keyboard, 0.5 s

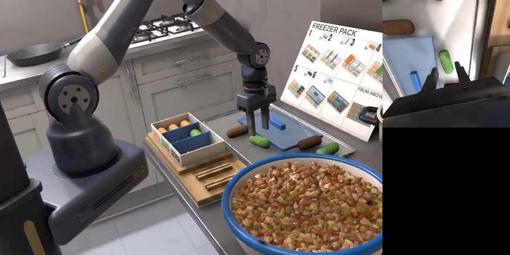R 126 525 1047, 0 100 0, -81 0 -59, 43. Base. Camera 1347, -6 43 90, 99 14 0

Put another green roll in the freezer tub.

> a1 f23
